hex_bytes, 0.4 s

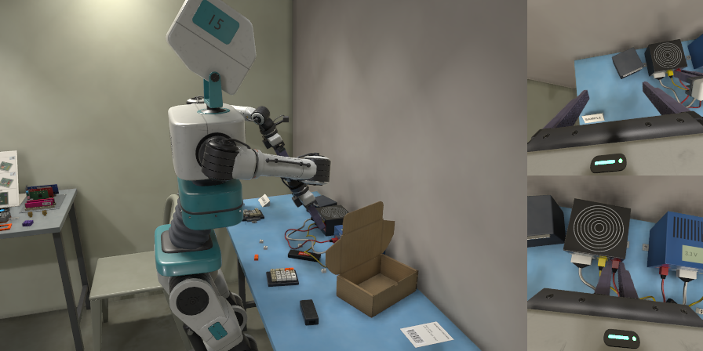R 205 737 1527, 45 89 10, 24 -1 -97, 15. L 95 575 1767, 44 89 11, 23 0 -97, 128. Base. Camera 784, -1 33 94, 100 2 0

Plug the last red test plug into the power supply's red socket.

7F08037F17F97EF7FFC3E800800800800800800000800800800
